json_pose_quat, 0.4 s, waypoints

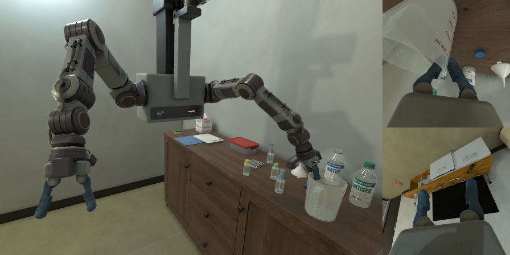R 444 -436 1029, 43 -12 -89, 26 97 0, 72. L 519 397 927, 34 34 -88, -86 49 -14, 2. Base. Camera 848 -401 1288, -82 51 -25, 52 86 4
{"right": {"position": [0.444, -0.436, 1.029], "rotation": [0.229, 0.126, 0.965, -0.031], "gripper": 0.072}, "left": {"position": [0.519, 0.397, 0.927], "rotation": [0.243, -0.500, 0.830, 0.059], "gripper": 0.002}, "base": [0.000, 0.000, 0.000]}

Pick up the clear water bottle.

{"right": {"position": [0.449, -0.428, 0.994]}, "left": {"position": [0.512, 0.383, 0.975], "rotation": [0.246, -0.465, 0.849, 0.049], "gripper": 0.000}}
